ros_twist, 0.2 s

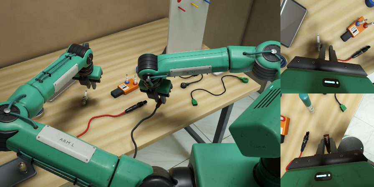R 518 204 898, 23 -25 -94, -42 -90 14, 18. L 610 481 891, 31 -6 -95, -19 -98 -1, 12. Camera -272 295 1673, 73 -1 -68, -1 -100 0

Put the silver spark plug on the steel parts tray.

right_twist: {linear: {x: 0.000, y: 0.000, z: 0.000}, angular: {x: 0.00, y: 0.00, z: 0.00}}
right_gripper: {position: 0.000}
left_twist: {linear: {x: 0.010, y: 0.092, z: -0.099}, angular: {x: 0.04, y: -0.01, z: 0.34}}
left_gripper: {position: 0.042}
